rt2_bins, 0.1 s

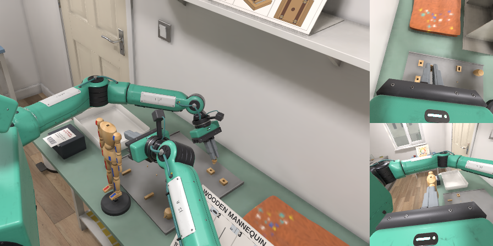R 427 107 1183, -31 91 -28, 95 32 0, 0. L 766 181 938, 19 -56 -81, -95 -30 -1, 7. Base. Camera 247 -639 1795, 34 73 -60, 92 -39 5

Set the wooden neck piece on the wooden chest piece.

0 128 128 128 128 128 128 255 117 131 142 128 128 128 254 128 128 128
